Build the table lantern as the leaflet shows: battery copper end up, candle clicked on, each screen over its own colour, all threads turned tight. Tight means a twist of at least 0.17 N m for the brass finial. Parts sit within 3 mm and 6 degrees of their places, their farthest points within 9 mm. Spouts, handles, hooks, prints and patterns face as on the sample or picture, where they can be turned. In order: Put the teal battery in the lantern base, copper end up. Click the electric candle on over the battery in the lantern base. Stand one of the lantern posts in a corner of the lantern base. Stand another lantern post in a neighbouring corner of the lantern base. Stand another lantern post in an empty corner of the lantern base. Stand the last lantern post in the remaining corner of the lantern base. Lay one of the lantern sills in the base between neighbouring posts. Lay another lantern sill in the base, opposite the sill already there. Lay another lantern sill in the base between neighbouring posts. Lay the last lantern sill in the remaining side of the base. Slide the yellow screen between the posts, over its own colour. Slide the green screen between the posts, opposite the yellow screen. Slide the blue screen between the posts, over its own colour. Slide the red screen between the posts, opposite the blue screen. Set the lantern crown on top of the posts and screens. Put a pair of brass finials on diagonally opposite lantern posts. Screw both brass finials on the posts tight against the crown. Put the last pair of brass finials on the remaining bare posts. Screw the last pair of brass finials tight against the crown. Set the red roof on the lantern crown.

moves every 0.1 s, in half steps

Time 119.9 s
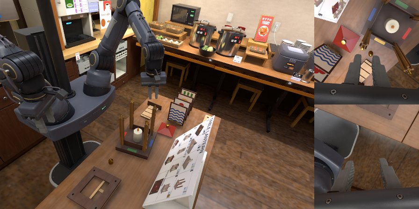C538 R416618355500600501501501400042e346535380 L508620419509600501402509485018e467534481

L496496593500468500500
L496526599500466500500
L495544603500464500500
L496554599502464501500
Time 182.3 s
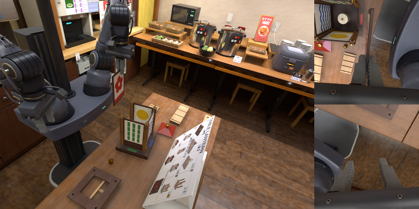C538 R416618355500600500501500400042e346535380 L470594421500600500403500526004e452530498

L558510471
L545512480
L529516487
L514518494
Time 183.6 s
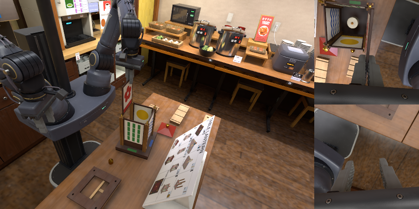C538 R416618355500600501501501400042e346535380 L479602416500600500403500525004e460531491

L497514503
L497522503
L499532502
L499542502
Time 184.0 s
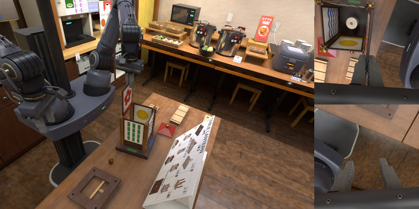C538 R416618355500600501501501400042e346535380 L479608416500600500403500525004e461532490

L499548502
L499550502
L499550502
L498552501e522510488
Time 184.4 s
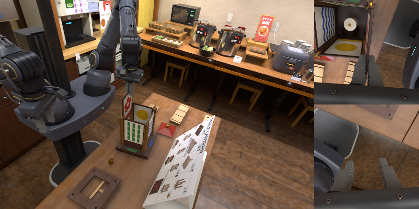C538 R416618355500600501501501400042e346535380 L479619417500600500403500525004e463533488

L498552501
L499554502
L499552502
L499552502
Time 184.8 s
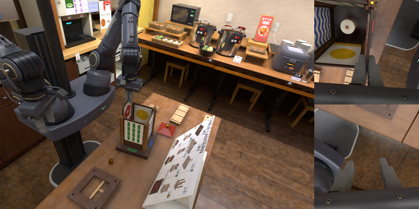C538 R416618355500600501501501400042e346535380 L479631417500600500403500525004e468535485

L499552502
L498548501
L499540502
L499530502
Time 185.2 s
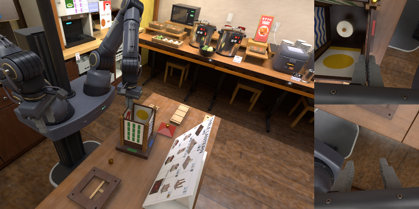C538 R416618355500600501501501400042e346535380 L479641417500600500403500525004e472537480

L499522502
L498512501
hold
hold
hold
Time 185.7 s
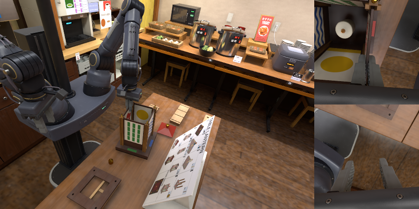C538 R416618355500600501501501400042e346535380 L479643416500600500403500525004e473538479

L499500502500502500514
L499498502
hold
hold
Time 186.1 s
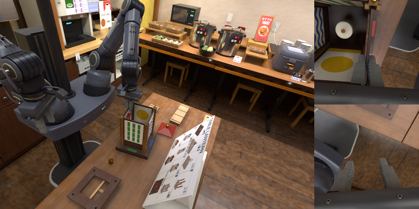C538 R416618355500600501501501400042e346535380 L479643417500600500403500526012e473538479

hold
R501502502498500499512 L499494502
R510514503499504498500 L499480502
R520530502501508498500 L498466501500498500500
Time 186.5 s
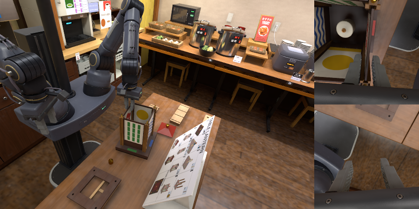C538 R417621355501600500499500400053e347535380 L479640417500600500403500526018e472537480

R537554500501512496500 L497452503500496500500
R552574500500518494500 L499442510500492500500
R558582502498520493500 L499448533500488500500
R562586503498522493500 L498460558500482500500
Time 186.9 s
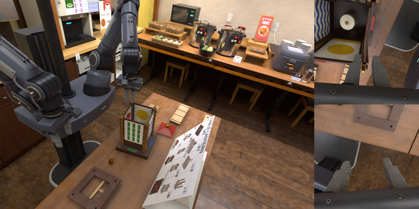C538 R428636354504600500486500401054e363531371 L479630421500600500402500519018e466534487

R564588502498522491500 L497472582500476500500
R564590502498522491500 L495480596500474500500
R562588501498522493500 L496484601500474500500
R564592502496522493500 L495484605500472500500
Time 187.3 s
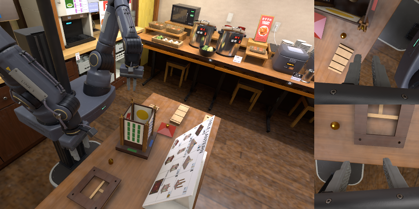C538 R442656354508600497470500404054e389532359 L479625441500600500400500500018e452531502

R562586501496522491500 L495482605502472501500
R558578502498520491500 L495482605502472501500
R544558500497516495500 L496482601500474500500
R530540498497510495500 L496482601500474500500
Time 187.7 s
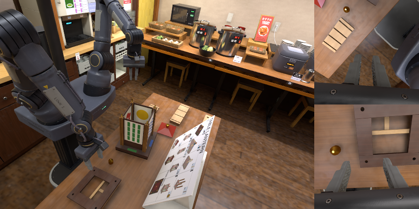C538 R453671354512599494458500409054e414540356 L479622463500600499402500479018e431531514

R515520500 L494480598502474501500
L496482586502476501500
L498488566502482501500
L497492545500488500500
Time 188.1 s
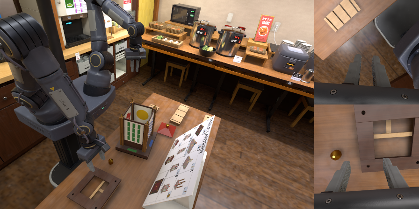C538 R454672354513599494457500410054e419541358 L478619479500600499407500464018e416533517

L498494520
L500496508
hold
hold
